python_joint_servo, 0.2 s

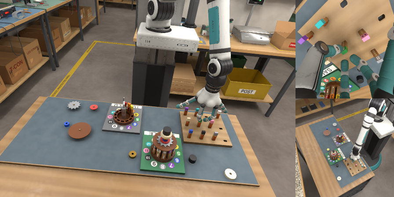R joints -30 40 113 0 26 30, 471 238 92, 0 0 -100, 100 0 0, 23, tips 0 -20 147, 113 -37 129, 11 15 147, -12 16 147, -111 -36 131. Torso joints 819. Base. Camera 1102 -19 639, -80 0 -60, -6 99 8
arm.servo_j([-0.524, 0.706, 1.975, -0.003, 0.459, 0.527])
arm.gripper.move(0.023)
arm.move_thumb(0.000, -0.020, 0.147)
arm.move_index(0.113, -0.037, 0.129)
arm.move_middle(0.011, 0.015, 0.147)
arm.move_ring(-0.012, 0.016, 0.147)
arm.move_little(-0.111, -0.036, 0.131)
torso.move(0.819)
base.move(0.000, 0.000, 0.000)

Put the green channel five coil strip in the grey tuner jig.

arm.servo_j([-0.524, 0.738, 1.966, -0.003, 0.436, 0.528])
arm.move_index(0.113, -0.036, 0.129)
arm.move_middle(0.012, 0.016, 0.147)
arm.move_ring(-0.011, 0.016, 0.147)
arm.move_little(-0.113, -0.036, 0.129)
